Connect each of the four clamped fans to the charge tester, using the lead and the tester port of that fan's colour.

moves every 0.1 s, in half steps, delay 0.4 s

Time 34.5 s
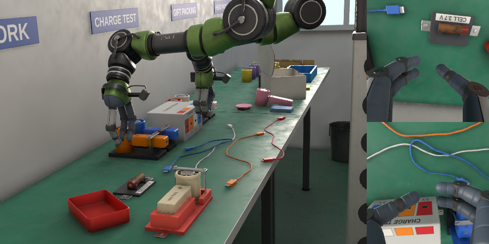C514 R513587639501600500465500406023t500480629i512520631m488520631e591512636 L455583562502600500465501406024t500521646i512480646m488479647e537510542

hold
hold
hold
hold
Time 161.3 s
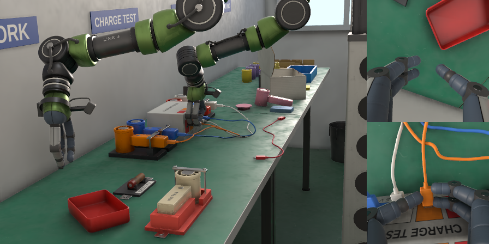C514 R507602658498600498463497407011t500485627i512513630m488513630e580511632 L428583523501600500499500400024t500521646i512480646m488479647e510502532

R465494512
hold
R465494512500504500500
hold
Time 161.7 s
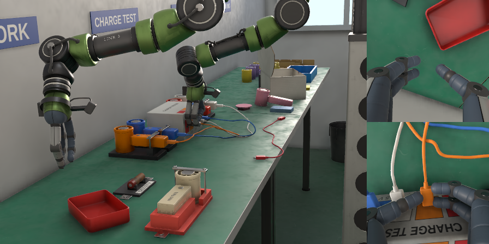C514 R507602659497600498464497407011t500485627i512513630m488513630e579511632 L428582523501600500499500400024t500521646i512480646m488479647e509502532

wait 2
R474494508t500507496i500493497m500494497
R482496505t500499500i500499500m500499500
R493498501t500499500i500501500m500501500
R501498498t500498500i500503500m500503500
R501498498t500498500m500503500
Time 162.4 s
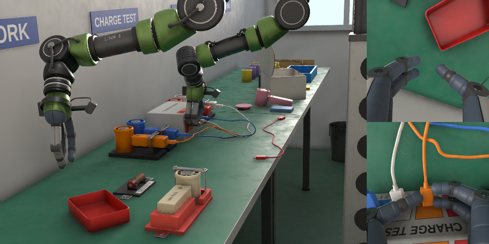C514 R506602659497600498466498406011t500485627i512513630m488513630e579511632 L428582523501600500499500400024t500521646i512480646m488479647e510502532

R502498496
R504496497m500503500
R507490495t500501500
R518476486
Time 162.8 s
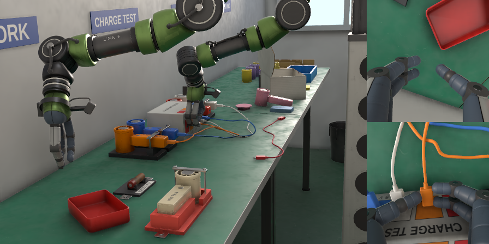C514 R507602659496600499465498406015t500483628i512515630m488514630e581511632 L428583523501600500499500400024t500521646i512480646m488479647e509502532

R532464475m500502501
R552462452m500501500
R566466427500498500500t500499501i500503500m500501500
R578476402501496498500t500498501m500501500
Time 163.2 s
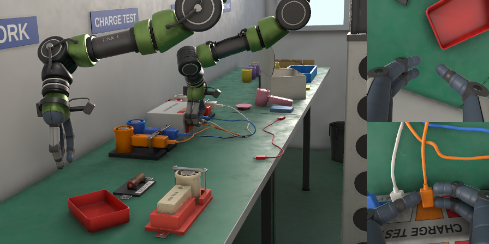C514 R507602659497600498464497407018t500481628i512516630m488516630e581511632 L427583523501600500499500400024t500521646i512480646m488479647e510502532

R581484386501494498500t500498501
R583492378501492498500
R582496375501488498500t500499501
R583500373502484496500
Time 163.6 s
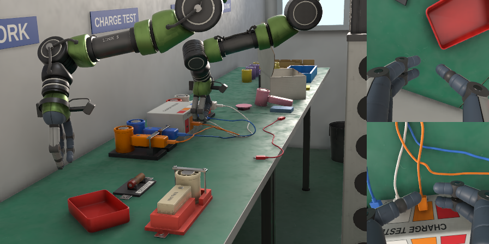C514 R513596652497600499464498407018t500482628i512517630m488518630e591512631 L427583523501600500499500400024t500521646i512480646m488479647e510502532

R583500373502482496500
R585500372502482496500
R583502373502482496500
R580508379502482496500
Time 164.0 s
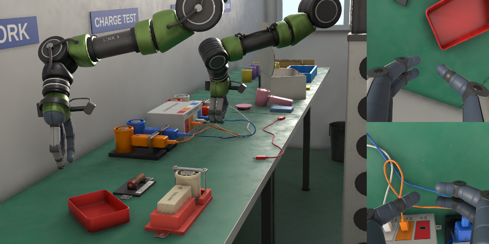C514 R526594633498600500468499405021t500480629i512519630m488518630e602511633 L428583523501600500499500400024t500521646i512480646m488479647e510502532

R573516389502484496500
R559532409502486496500
R545546429502488496500
R531554455
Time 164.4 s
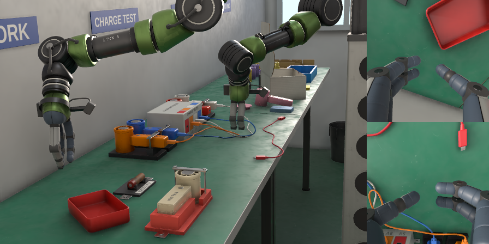C514 R540594612499600502477502403022t500480629i512519630m488518630e603510640 L428583523501600500499500400024t500521646i512480646m488479647e510502532

R518552476499494497500
R509536491
hold
hold
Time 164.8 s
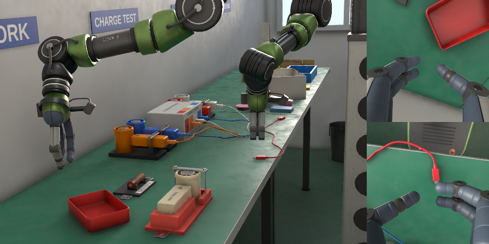C514 R550598596500600504486504401022t500480629i512519630m488518630e596511640 L427583523501600500499500400024t500521646i512480646m488479647e510502532

hold
hold
R501518498
R499534497
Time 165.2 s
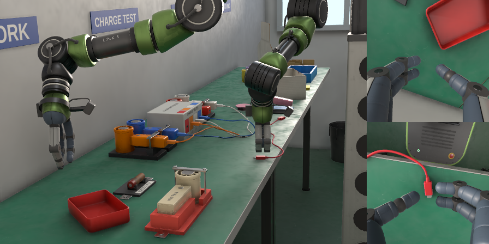C514 R552605593501600504488505401022t500480629i512519630m488518630e593512636 L427583523501600500499500400024t500521646i512480646m488479647e510502532

R498542499502502501500
R500536500
R502524501
hold
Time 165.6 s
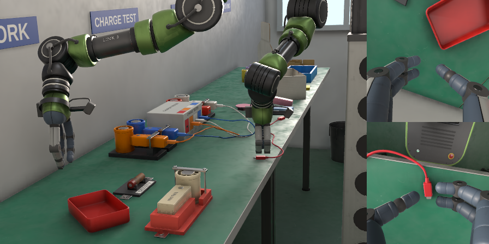C514 R552607593501600504488504401022t500480629i512519630m488518630e593512636 L428583523501600500499500400024t500521646i512480646m488479647e510502532

hold
Ri500500501m500501501
hold
hold
